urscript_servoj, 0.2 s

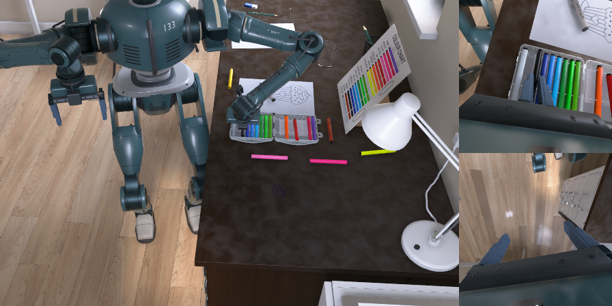R joints 114 52 -88 108 -69 105 -120, 400 -221 1064, -1 -1 -100, 0 100 -1, 110. L joints 75 66 -107 127 93 -94 47, 195 288 784, -57 15 -80, 27 96 -1, 10. Torso joints 330. Base. Camera 1496 -50 1937, -70 16 -70, 21 98 1
servoj([1.9835, 0.9003, -1.5325, 1.8908, -1.2013, 1.8373, -2.0973]) # right
rq_move(0) # right
servoj([1.3056, 1.1534, -1.8644, 2.2198, 1.6257, -1.6451, 0.8192]) # left
rq_move(232) # left
set_torso([0.330])
set_base([0.000, 0.000, 0.0000])

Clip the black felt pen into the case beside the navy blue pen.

servoj([1.3054, 1.1503, -1.8648, 2.2208, 1.6233, -1.6475, 0.8162]) # left
rq_move(195) # left
